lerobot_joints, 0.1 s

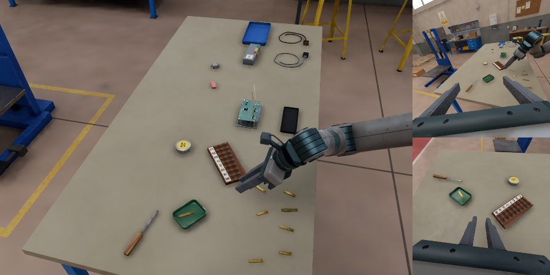R joints 43 21 -47 122 -160 108 58, 636 -106 80, 61 2 -79, -4 -100 -5, 26. L joints 36 37 7 99 -86 89 -39, 656 308 263, 43 -83 -36, -89 -45 -4, 128. Torso joints 688. Camera 497 525 872, 27 -68 -68, -94 -33 -4
{"right_j1.pos": 43.1, "right_j2.pos": 21.0, "right_j3.pos": -46.7, "right_j4.pos": 122.1, "right_j5.pos": -160.0, "right_j6.pos": 108.3, "right_j7.pos": 57.9, "right_grip.pos": 20, "left_j1.pos": 36.0, "left_j2.pos": 37.2, "left_j3.pos": 7.0, "left_j4.pos": 99.5, "left_j5.pos": -86.4, "left_j6.pos": 88.6, "left_j7.pos": -39.2, "left_grip.pos": 100, "t1.pos": 687.5}

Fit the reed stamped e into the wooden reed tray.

{"right_j1.pos": 46.5, "right_j2.pos": 23.8, "right_j3.pos": -52.8, "right_j4.pos": 124.9, "right_j5.pos": -156.0, "right_j6.pos": 117.5, "right_j7.pos": 74.8, "right_grip.pos": 20, "left_j1.pos": 35.9, "left_j2.pos": 37.2, "left_j3.pos": 7.0, "left_j4.pos": 99.5, "left_j5.pos": -86.4, "left_j6.pos": 88.6, "left_j7.pos": -39.2, "left_grip.pos": 100, "t1.pos": 688.3}
